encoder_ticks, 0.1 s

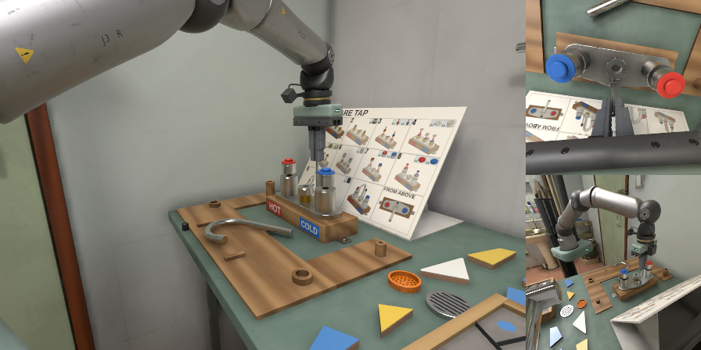R joints 7 56 8 48 -7 76 13, 736 -47 160, 1 0 -100, 24 97 0, 5. Torso joints 462. Base. Camera 76 -345 285, 80 56 -23, 56 -82 -4
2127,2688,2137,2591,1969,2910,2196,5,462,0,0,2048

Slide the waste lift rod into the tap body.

2127,2691,2137,2599,1969,2900,2196,0,462,0,0,2048
